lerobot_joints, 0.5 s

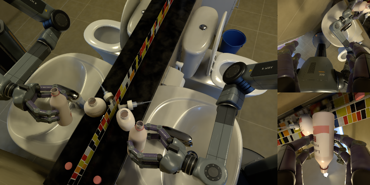R joints 6 38 -39 115 -45 -97 14, 605 -355 137, 61 -76 -23, 79 55 27, 54, tips 22 -36 175, 22 37 176, -22 36 175, -22 -37 175. L joints 161 22 -102 105 156 -93 166, 367 -50 523, 0 0 -100, 0 -100 0, 151, tips 22 88 176, 22 -88 176, -22 -88 176, -22 88 176. Torso joints 812. Camera 647 -156 856, -14 -46 -88, -93 37 -4
{"right_j1.pos": 5.8, "right_j2.pos": 37.7, "right_j3.pos": -39.1, "right_j4.pos": 115.1, "right_j5.pos": -44.7, "right_j6.pos": -97.1, "right_j7.pos": 14.5, "right_grip.pos": 35, "right_thumb_x.pos": 22.1, "right_thumb_y.pos": -35.9, "right_thumb_z.pos": 175.3, "right_index_x.pos": 22.1, "right_index_y.pos": 36.8, "right_index_z.pos": 175.6, "right_middle_x.pos": -22.1, "right_middle_y.pos": 36.2, "right_middle_z.pos": 175.3, "right_ring_x.pos": -22.1, "right_ring_y.pos": -36.6, "right_ring_z.pos": 175.2, "left_j1.pos": 160.6, "left_j2.pos": 22.5, "left_j3.pos": -102.4, "left_j4.pos": 104.9, "left_j5.pos": 156.4, "left_j6.pos": -92.7, "left_j7.pos": 166.3, "left_grip.pos": 100, "left_thumb_x.pos": 22.1, "left_thumb_y.pos": 87.6, "left_thumb_z.pos": 175.9, "left_index_x.pos": 22.1, "left_index_y.pos": -87.6, "left_index_z.pos": 175.9, "left_middle_x.pos": -22.1, "left_middle_y.pos": -87.6, "left_middle_z.pos": 175.9, "left_ring_x.pos": -22.1, "left_ring_y.pos": 87.7, "left_ring_z.pos": 175.9, "t1.pos": 812.3}

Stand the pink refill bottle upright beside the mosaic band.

{"right_j1.pos": -13.6, "right_j2.pos": 59.7, "right_j3.pos": -31.8, "right_j4.pos": 129.6, "right_j5.pos": -40.6, "right_j6.pos": -93.0, "right_j7.pos": 14.3, "right_grip.pos": 25, "right_thumb_x.pos": 22.1, "right_thumb_y.pos": -18.1, "right_thumb_z.pos": 170.4, "right_index_x.pos": 22.1, "right_index_y.pos": 10.8, "right_index_z.pos": 168.6, "right_middle_x.pos": -22.1, "right_middle_y.pos": 11.3, "right_middle_z.pos": 168.4, "right_ring_x.pos": -22.1, "right_ring_y.pos": -11.7, "right_ring_z.pos": 168.2, "left_j1.pos": 160.6, "left_j2.pos": 22.7, "left_j3.pos": -102.5, "left_j4.pos": 105.1, "left_j5.pos": 156.2, "left_j6.pos": -92.7, "left_j7.pos": 166.2, "left_grip.pos": 100, "left_thumb_x.pos": 22.1, "left_thumb_y.pos": 87.6, "left_thumb_z.pos": 175.9, "left_index_x.pos": 22.1, "left_index_y.pos": -87.6, "left_index_z.pos": 175.9, "left_middle_x.pos": -22.1, "left_middle_y.pos": -87.6, "left_middle_z.pos": 175.9, "left_ring_x.pos": -22.1, "left_ring_y.pos": 87.7, "left_ring_z.pos": 175.9, "t1.pos": 812.8}
